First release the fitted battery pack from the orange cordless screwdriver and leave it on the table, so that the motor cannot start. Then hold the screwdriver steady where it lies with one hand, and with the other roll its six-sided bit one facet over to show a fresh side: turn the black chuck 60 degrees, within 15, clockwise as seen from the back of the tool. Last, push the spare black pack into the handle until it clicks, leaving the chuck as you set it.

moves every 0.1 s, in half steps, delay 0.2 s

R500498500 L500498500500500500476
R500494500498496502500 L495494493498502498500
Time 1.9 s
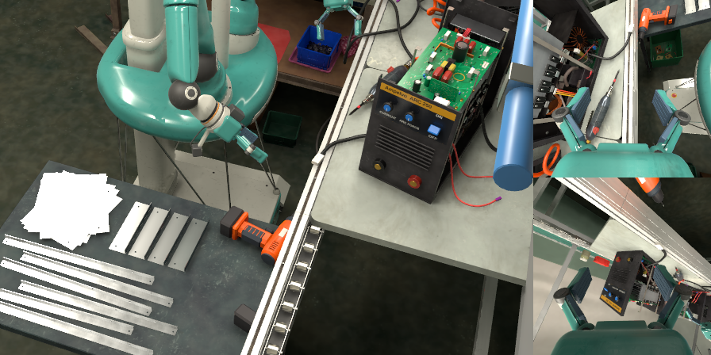C549 R519838566576565493478535591096e468756626 L571834673507566425412540526096e522759759

R498486500496492501500 L486490482495506495500
R498476500492484503500 L475484471489512491500
R498470500489476507500 L466478462486516486500
R500466500487470508500 L461476455482520484500
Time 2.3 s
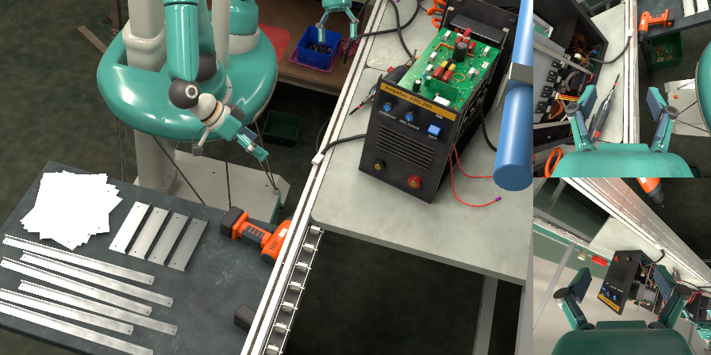C549 R518835565575566496472538588096e468756627 L568833669506562422415544528072e522759758

R500468498485468508500 L461476455478522483500
R500470498483468508500 L465478457478522483500
R500470500483468508500 L465478459478522481500
R500470500485468508500 L466478462478522481500
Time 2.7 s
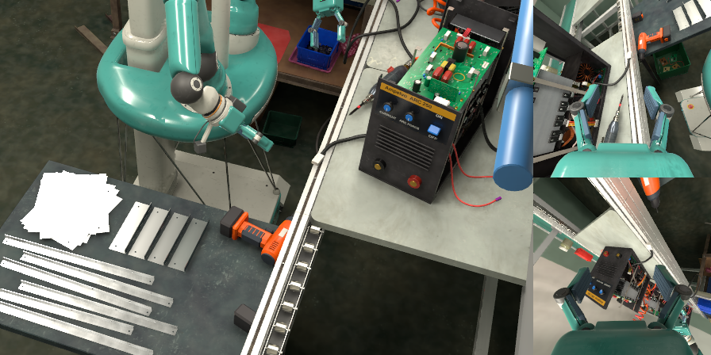C549 R518829565572570504453544576096e468756627 L561829661501552414424557533072e522759757

R500472500485468508500 L468478462478522481500
R498474500485468510500 L470478464478522481500
R498474500483468510500 L470480464478524481500
R498472500485468508500 L470480466478524481500
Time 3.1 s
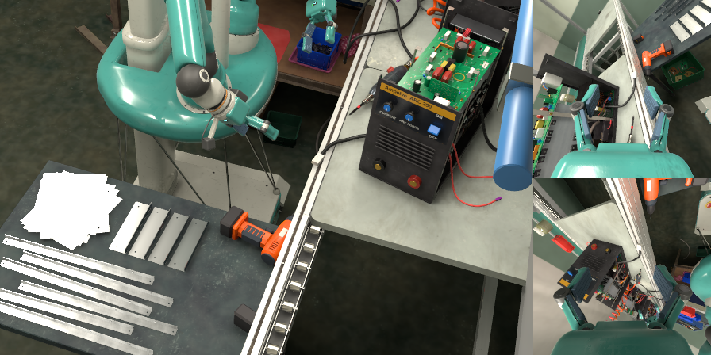C549 R518824565565575512433549556096e467757625 L554825652493538408439572534072e525759753

R500474498485468508500 L470480466478522481500
R500476498485468508500 L468480466478522481500
R498476500485468508500 L468480466478522481500
R498474500483468508500 L468480464480522481500
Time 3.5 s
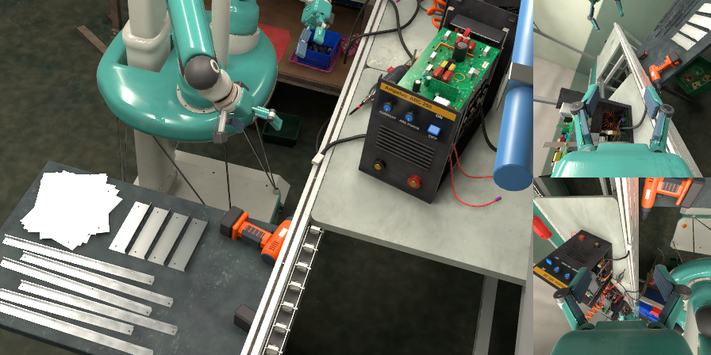C549 R518818565555582518418549529096e467757623 L547820643480523405458586530072e531760746

R498474498483468508500 L468480464480522481500
R498476498485468508500 L468480464478522481500
R498476500485468508500 L466480464478522483500
R500476500485468508500 L465478461480522483500
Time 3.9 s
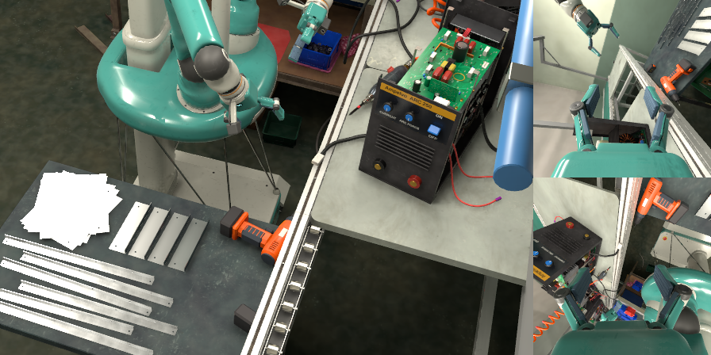C549 R518813565545587519411545502096e467758621 L540816635467512406476595521072e535761738

R498476500485470508500 L463478461480524481500
R498476498485470510500 L463478459480522481500
R498474498485468510500 L461476457480520483500
R498474498485468508500 L465478461484516486500
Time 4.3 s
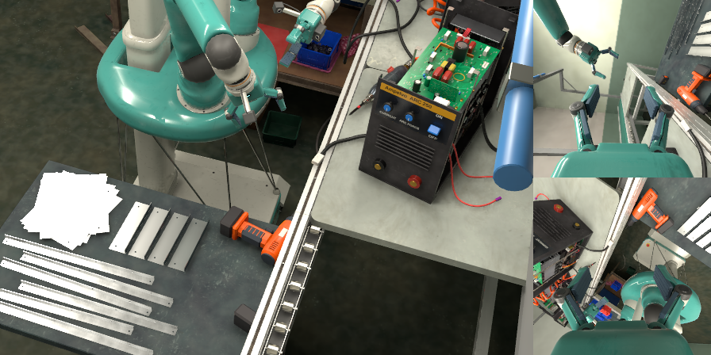C549 R518808564534592518411538476096e467758619 L532812626452504412492599509072e537763728

R498474498483468508500 L473484470487512490500
R498474500483468508500 L484490482493508495500
R500472500485468508500 L493494493
R498472498485468508500
